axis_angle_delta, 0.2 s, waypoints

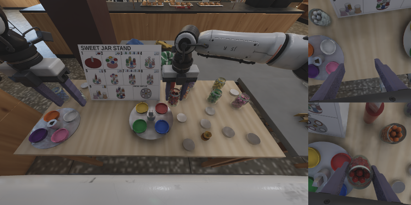R 469 -97 113, 0 -1 -100, 1 -100 1, 56. L 380 314 190, 0 0 -100, 1 -100 0, 76. Base. Head 0 53. Camera 145 0 499, 60 0 -80, 0 -100 0

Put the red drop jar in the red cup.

right position: -1.5 5.5 -0.5; rotation: 0.94 -0.30 0.17 0.4; gripper: 4.6
left position: 0.0 0.1 0.0
base: -0.1 0.0 0.0
head: -0.7 -0.4
